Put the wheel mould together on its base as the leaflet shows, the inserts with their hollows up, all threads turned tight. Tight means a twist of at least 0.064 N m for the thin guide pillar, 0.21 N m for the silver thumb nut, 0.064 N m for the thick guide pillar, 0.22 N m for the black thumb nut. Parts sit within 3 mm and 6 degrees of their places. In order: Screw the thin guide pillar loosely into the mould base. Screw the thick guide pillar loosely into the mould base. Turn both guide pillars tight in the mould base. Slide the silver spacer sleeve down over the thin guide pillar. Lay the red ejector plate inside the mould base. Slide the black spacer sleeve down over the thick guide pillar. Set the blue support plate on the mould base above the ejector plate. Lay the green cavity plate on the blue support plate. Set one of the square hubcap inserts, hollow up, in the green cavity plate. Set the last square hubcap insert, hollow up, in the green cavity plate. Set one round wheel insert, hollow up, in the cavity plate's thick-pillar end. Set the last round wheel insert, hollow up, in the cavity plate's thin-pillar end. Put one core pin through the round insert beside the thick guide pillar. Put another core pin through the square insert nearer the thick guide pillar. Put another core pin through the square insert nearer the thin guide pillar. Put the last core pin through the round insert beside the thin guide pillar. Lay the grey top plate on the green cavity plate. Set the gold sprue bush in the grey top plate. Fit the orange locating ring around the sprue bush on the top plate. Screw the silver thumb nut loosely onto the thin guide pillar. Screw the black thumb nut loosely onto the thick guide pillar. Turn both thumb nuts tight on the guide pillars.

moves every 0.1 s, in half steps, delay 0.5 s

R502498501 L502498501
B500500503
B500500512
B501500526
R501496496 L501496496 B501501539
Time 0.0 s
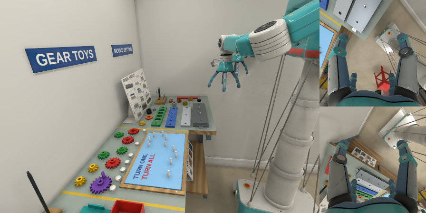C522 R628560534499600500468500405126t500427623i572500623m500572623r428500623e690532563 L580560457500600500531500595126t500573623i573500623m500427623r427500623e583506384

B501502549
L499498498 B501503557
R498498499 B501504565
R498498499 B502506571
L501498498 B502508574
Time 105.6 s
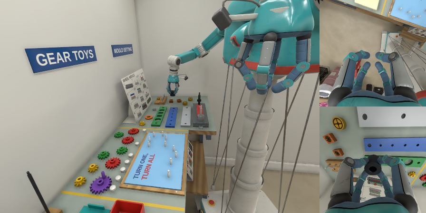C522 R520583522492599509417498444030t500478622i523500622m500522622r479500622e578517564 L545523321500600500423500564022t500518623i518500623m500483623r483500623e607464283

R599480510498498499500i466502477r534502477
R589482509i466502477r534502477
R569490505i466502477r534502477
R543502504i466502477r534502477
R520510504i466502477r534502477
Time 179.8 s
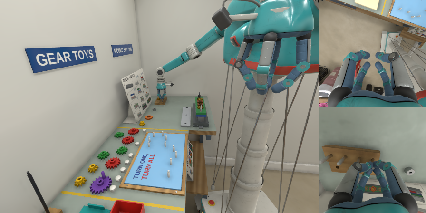C522 R493607561499600500425499434003t500493622i508500623m500510622r492500623e557520550 L545523321500600500423500564022t500518623i518500623m500483623r483500623e607463283

R536448477
R567462455
R586472441e568466553
R591474437
R589474436498498499500
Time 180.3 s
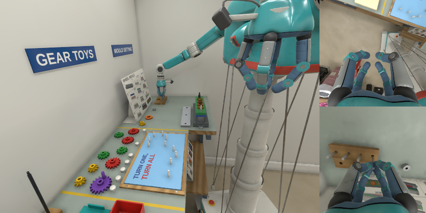C522 R493600561499600500425499434003t500493622i508500623m500510623r492500623e560516554 L545523321500600500423500564022t500518623i518500623m500483623r483500623e607463283

R589474436
R589476438
R589476436
R589474436
R589474436
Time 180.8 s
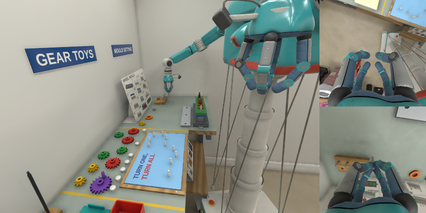C522 R513589548499600500425499434003t500493622i508500623m500510623r492500623e578506569 L545523321500600500423500564022t500518623i518500623m500483623r483500623e607464283

R589476436
R586476439
R583478443501500498500
R573482450
R552492463
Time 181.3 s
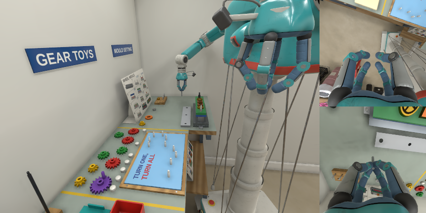C522 R537583531498600500426499433003t500493622i508500623m500510623r492500623e588499574 L545523321500600500423500564022t500518623i518500623m500483623r483500623e607464283

R531504478
R515510490499500498500
R505512497
R500510500
R500508500
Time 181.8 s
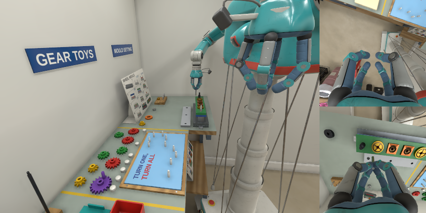C522 R558578516499600501426500433003t500493622i508500623m500510623r492500623e593501575 L545523321500600500423500564022t500518623i518500623m500483623r483500623e607464283

hold
hold
hold
hold
hold
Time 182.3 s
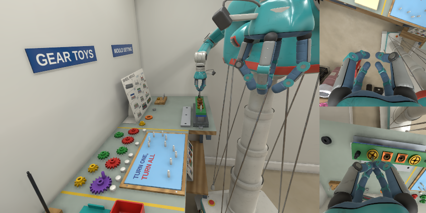C522 R561581514500600500426500433003t500493622i508500623m500510623r492500623e594503574 L545523321500600500423500564022t500518623i518500623m500483623r483500623e607464283

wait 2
R503504503499500504500
R505510504496500507500
R503512503
R501514502
R500518500
R501520498
R501522498
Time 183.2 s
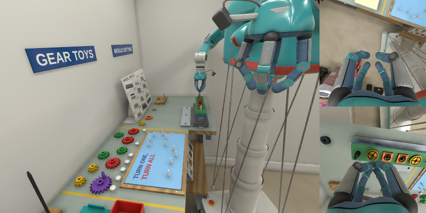C522 R561582515499600499426498433003t500493622i508500623m500510623r492500623e596503574 L545523321500600500423500564022t500518623i518500623m500483623r483500623e607464283

R502522501i484501490r515501490
R502524501i484501490m500484490r515501490
R502522501i484501490r515501490
R500520500i484501490r515501490
R500516500t500509495i484501490m500484491r515501491
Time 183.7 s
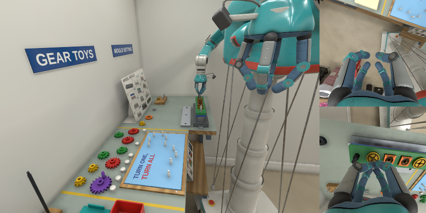C522 R561587515497600498426497433003t500493622i508500623m500510623r492500623e597506574 L545523321500600500423500564022t500518623i518500623m500483623r483500623e607464283

R500508500i484501490r515501491
Ri484501490r515501491
Ri484501491r515501491
Ri484501491r515501491
Ri484502490r515502490
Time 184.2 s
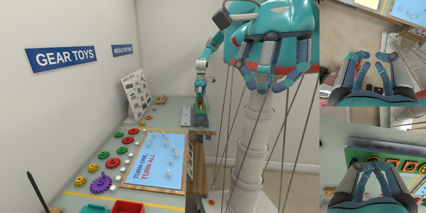C522 R561594515497600498426497433003t500493622i508500623m500509622r492500622e598511572 L545523321500600500423500564022t500518623i518500623m500483623r483500623e607464283

Ri484502490r515502490
Ri484502490r515502490
Ri484502491r515502491
Rt500507496i488501493m500488493r512501493
Rt500502499i496500498m500496498r504500498
Rt500499500i501500500m500501500r499500500
Rt500498500i502500500m500502500r498500500
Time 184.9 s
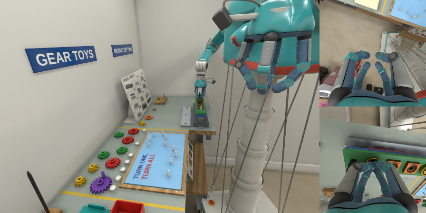C522 R561595515497600498426497433003t500493622i508500623m500510622r492500622e598511572 L545523321500600500423500564022t500518623i518500623m500483623r483500623e607464283

R502496501t500497500i503500500m500503500r497500500
R499476502t500496500i504500500m500504500r496500500
R492456506t500493500i506500500m500505500r495500500
R465464529500498500500m500503500
R436482555501496498500
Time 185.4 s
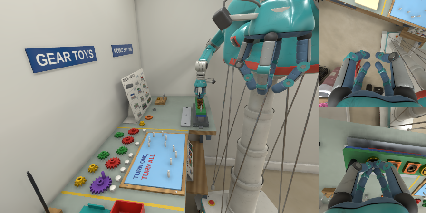C522 R561595515497600498426497433006t500492623i509500623m500512623r490500623e598511572 L545523321500600500423500564022t500518623i518500623m500483623r483500623e607464283

R420494569501494498500
R415496571502496499500
R417498572502496499500
R417498572502496499500
R417500572501496498500
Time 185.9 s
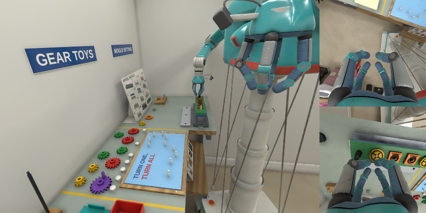C522 R556588519497600498427497432018t500485623i515500623m500516623r485500623e596505574 L545523321500600500423500564022t500518623i518500623m500483623r483500623e607464283

R417502570501494498500
R417506570
R417508570502496501500
R417508572502494501500
R417510570
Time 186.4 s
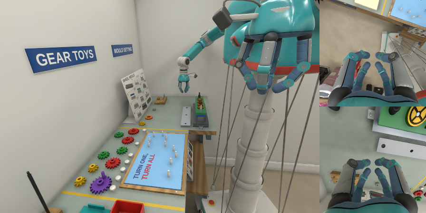C522 R531588540500600500429500429018t500484623i516500623m500516623r484500623e586500574 L545523321500600500423500564022t500518623i518500623m500483623r483500623e607464283

R420510569499496502500
R427510564500496500500
R444506550502496501500
R463502533
R484500518
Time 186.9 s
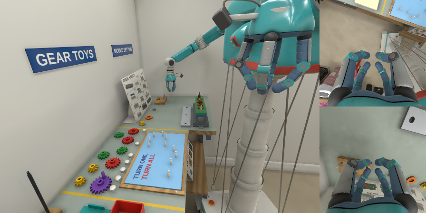C522 R508591559500600500433500426019t500484623i516500623m500516623r484500623e573506567 L545523321500600500423500564022t500518623i518500623m500483623r483500623e607464283

hold
R501498502
hold
hold
R500504500e506524493 L502504501e499514498
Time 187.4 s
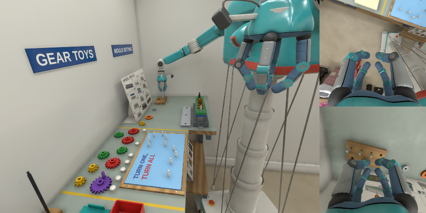C522 R495593570500600500435500424019t500484623i516500623m500516623r484500623e561511558 L545523321500600500423500564022t500518623i518500623m500483623r483500623e607464283

R500514500e510548488 L502514501e499528498
R504518499e510552486 L502516501e499532498
R502506501e508536488 L500506500e499522498
Re504516493
hold
hold
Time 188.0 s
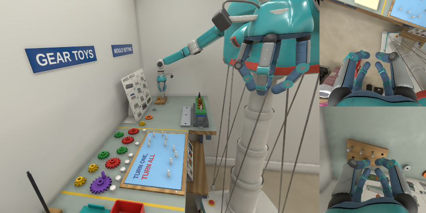C522 R495594571500600500435500424019t500484623i516500623m500516623r484500623e561516557 L545525321500600500423500564022t500518623i518500623m500483623r483500623e607466282

L502498501
R500500500
R502514501
R502528501
R502536501
R502534501501500502500
R500530500
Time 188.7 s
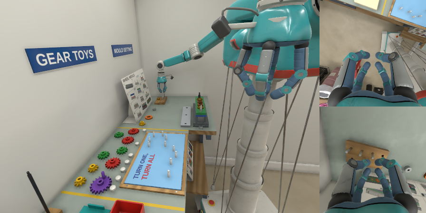C522 R495596571500600500435500424019t500484623i516500623m500516623r484500623e563521555 L545526321500600500423500564022t500518623i518500623m500483623r483500623e606469282

R501526502
R500514500
hold
hold
hold
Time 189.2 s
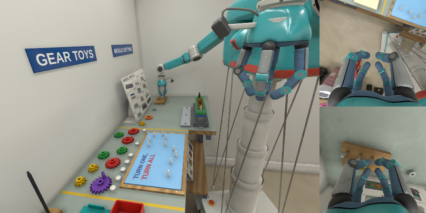C522 R495604571499600500435500424019t500484623i516500623m500516623r484500623e560524551 L545526321500600500423500564022t500518623i518500623m500483623r483500623e606469282

Rt500504500i495500500m500496500r504500500
R502496501500502500500
R502496501500500500500t500504500i495500500m500496500r504500500
Rt500504500i495500500m500495500r505500500
Rt500504500i495500500m500495500r505500500
R500498500500502500500t500504500i495500500m500495500r505500500
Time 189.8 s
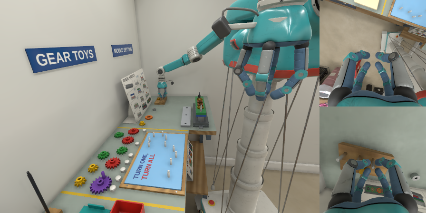C522 R495607571499600501435500424017t500485623i515500623m500516623r485500623e558525549 L545526321500600500423500564022t500518623i518500623m500483623r483500623e606469282

R500498500500500500500t500504501i499500500r501500500
Rt500502498i494500496m500495497r505500497
Rt500506495i487500492m500489493r512500493
R502500501500502500500t500510492i482500489m500483489r517500489
R502498501500500500500m500484490
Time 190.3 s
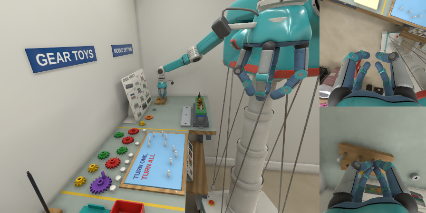C522 R495607571499600501434500425006t500491623i509500624m500510624r490500624e558524549 L545526321500600500423500564022t500518623i518500623m500483623r483500623e606469282

Rt500510495i484500490
Rt500509495
Rm500485491
hold
hold
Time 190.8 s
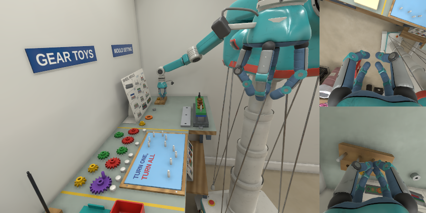C522 R495607571499600501434500425003t500492622i508500623m500508623r492500623e558525549 L545526321500600500423500564022t500518623i518500623m500483623r483500623e606469282

R501492498 L502494501
R501484498e502498492 L502484501e500492500
R500476500e500494485 L502476501e499486498
R502480501e498494485 L500480500e499488498
Re501500490 Le498498499
hold
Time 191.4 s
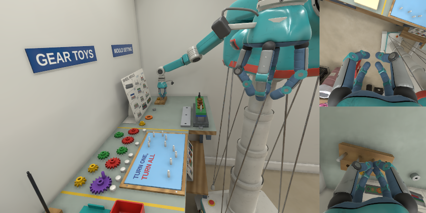C522 R495607571499600501435500424003t500492622i508500623m500508623r492500623e558525549 L545526321500600500423500564022t500518623i518500623m500483623r483500623e606469282

L502498501
hold
hold
R501476498
R503458497
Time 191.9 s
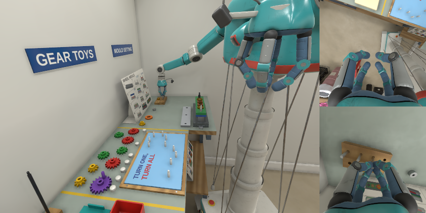C522 R495603571499600500434500424003t500492622i508500623m500508623r492500623e559524547 L545522321500600500423500564022t500518623i518500623m500483623r483500623e606467282

R516450488
R530452469
R550460448
R566472431
R572478423
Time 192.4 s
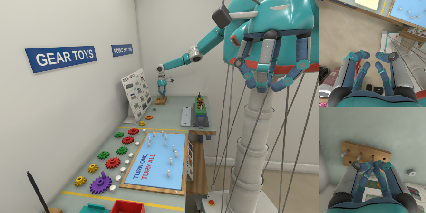C522 R495600571499600501435500424003t500492622i508500623m500508623r492500623e560524548 L545522321500600500423500564022t500518623i518500623m500483623r483500623e606467282

R570478422498498499500
R568478424
R570478422e560516501
R570480422
R570480422
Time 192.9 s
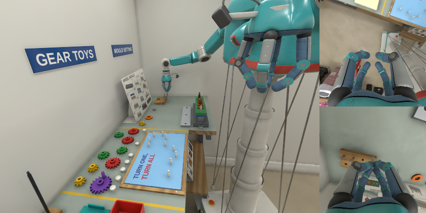C522 R509590557499600501434500425003t500492622i508500623m500508623r492500623e581527558 L545522321500600500423500564022t500518623i518500623m500483623r483500623e606467282

R570478424
R570478422
R570478424
R570478424
R570480424
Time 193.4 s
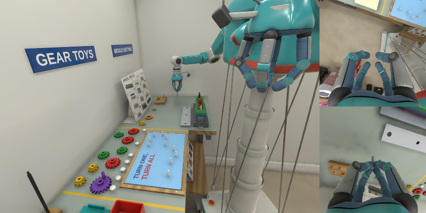C522 R527585536499600501435500424003t500492622i508500623m500508623r492500623e597530559 L545522321500600500423500564022t500518623i518500623m500483623r483500623e606467282

R569480426498498499500
R563480433
R552484442e504506493
R536498462e498500499
R520510481e502502499
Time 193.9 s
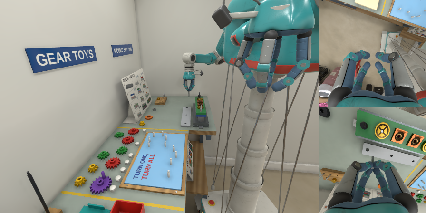C522 R547580515499600501435500424003t500492622i508500623m500508623r492500623e606533556 L545522321500600500423500564022t500518623i518500623m500483623r483500623e606467282

R509512492
R503510497
R500508500
R500508500
Rt500510494i484499490r515499491
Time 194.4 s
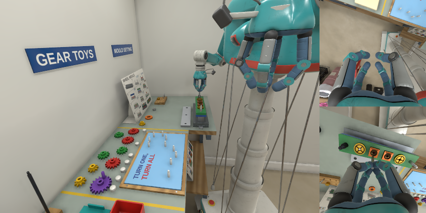C522 R559579502499600500436500423003t500492622i508500623m500508623r492500623e609535554 L545522321500600500423500564022t500518623i518500623m500483623r483500623e606467282

hold
hold
hold
hold
hold
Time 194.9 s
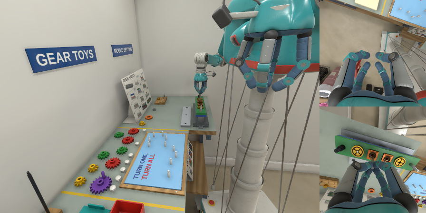C522 R559581502500600500436500423003t500492622i508500623m500508623r492500623e609536554 L545522321500600500423500564022t500518623i518500623m500483623r483500623e606467282

hold
R501506502499500502500
R501514502499500504500
R501516502
R500516500
R500518500
R500520500
R500522500
R501522498
R502522501
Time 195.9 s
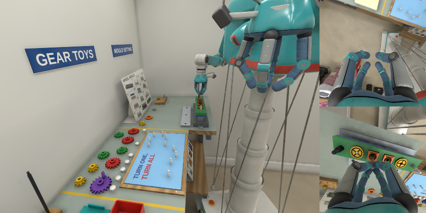C522 R559584502498600499436498423003t500492622i508500623m500508623r492500623e611536554 L545522321500600500423500564022t500518623i518500623m500483623r483500623e606467282

R502520501
R500518500
R500514500
hold
R502500501
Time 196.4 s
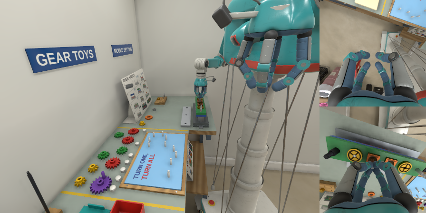C522 R559590502498600499436498423003t500492622i508500623m500508623r492500623e612536553 L545522321500600500423500564022t500518623i518500623m500483623r483500623e606467282

hold
hold
R500498500i484499490r515499491
Ri484499490r515499491
Ri484499490r515499491
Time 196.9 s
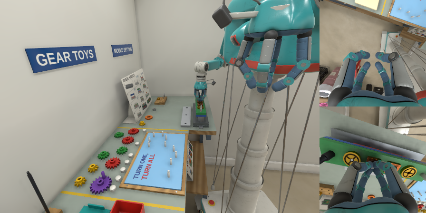C522 R559595502498600499436498423003t500492622i508500623m500508623r492500623e613537552 L545522321500600500423500564022t500518623i518500623m500483623r483500623e606467282

Ri484499490r515499491
Rt500507495i488499493m500488493r512499493
R500498500500502500500t500503499i496500498m500496498r504500498
Rt500499500i501500500m500501500r499500500
Rt500498500i502500500m500502500r498500500
R500494500t500497500i503500500m500503500r497500500
R499476502500498500500t500496500i504500500m500504500r496500500
R495456509t500495500i506500500m500505500r495500500
R472462538500498500500
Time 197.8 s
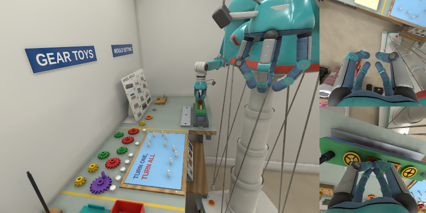C522 R559595502498600499435498424005t500491623i508500623m500509623r490500623e613537552 L545522321500600500423500564022t500518623i518500623m500483623r483500623e606467282

R447480568501498498500
R433492583501496498500
R431494586501496498500t500499501i501500500m500501500e469470527
R431494586500496500500e471474523
R434494585500496500500e467474520
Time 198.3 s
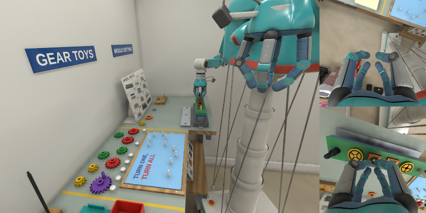C522 R556588506498600500436498423016t500485622i514500623m500515623r485500623e611534555 L545522321500600500423500564022t500518623i518500623m500483623r483500623e606467282

R433494587500496500500e464476517
R431494586500496500500
R431494586500496500500
R434492585502496501500
R434492585502496501500
